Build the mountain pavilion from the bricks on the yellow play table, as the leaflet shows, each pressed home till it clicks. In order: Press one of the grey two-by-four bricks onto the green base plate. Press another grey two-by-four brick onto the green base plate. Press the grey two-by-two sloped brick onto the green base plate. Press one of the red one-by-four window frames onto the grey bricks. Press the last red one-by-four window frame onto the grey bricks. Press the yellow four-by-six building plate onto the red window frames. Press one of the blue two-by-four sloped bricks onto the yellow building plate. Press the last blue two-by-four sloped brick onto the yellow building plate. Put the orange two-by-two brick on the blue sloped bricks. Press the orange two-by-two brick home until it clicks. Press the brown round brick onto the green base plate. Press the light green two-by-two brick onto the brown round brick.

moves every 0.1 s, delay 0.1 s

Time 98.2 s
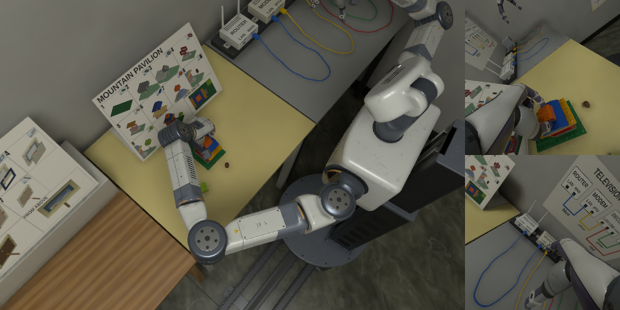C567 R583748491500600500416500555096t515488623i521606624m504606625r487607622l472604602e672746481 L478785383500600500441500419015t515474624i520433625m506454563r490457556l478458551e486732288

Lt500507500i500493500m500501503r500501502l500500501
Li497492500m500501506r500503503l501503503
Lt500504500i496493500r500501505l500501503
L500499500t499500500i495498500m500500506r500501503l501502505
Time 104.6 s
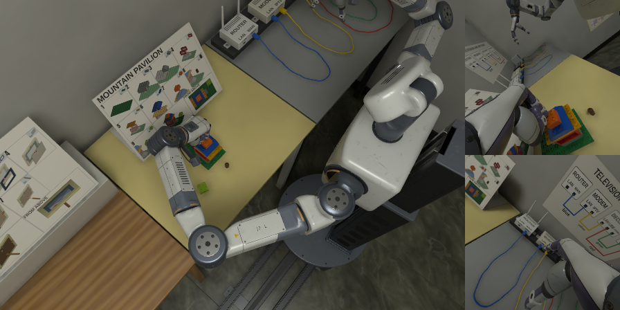C567 R583748491500600500416500555096t515488623i521606624m504606625r487607622l472604602e672746481 L478778382509599510435514425000t521456580i517451625m506456574r490460566l478462559e487733287

L500492500
L500491499499500500500
L500490500
hold
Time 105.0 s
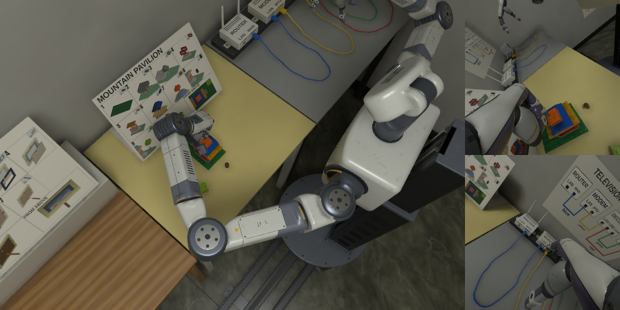C567 R583748491500600500416500555096t515488623i521606624m504606625r487607622l472604602e672746481 L478775382500600500435500424000t521456580i517453624m506456574r490460566l478462559e486729289

L500498500
hold
hold
hold
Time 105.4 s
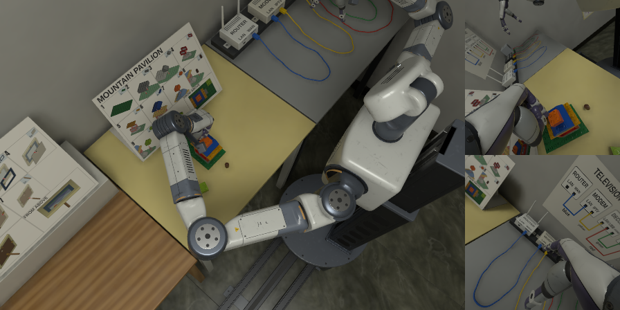C567 R583748491500600500416500555096t515488623i521606624m504606625r487607622l472604602e672746481 L478772382500600500435500424000t521456580i517453624m506456574r490460566l478462559e486728290

hold
Lt500499508i499490503
Lt498507528i497472505
Lt496530542i498458503
Lt494553532i499454497
